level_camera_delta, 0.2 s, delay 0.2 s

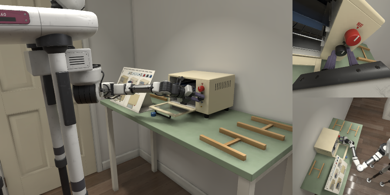R 296 307 1114, 89 36 26, 44 -65 -62, 33. Base. Camera 430, -1 25 97, 100 4 0

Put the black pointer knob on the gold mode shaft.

R497500498500500500519 B500500500
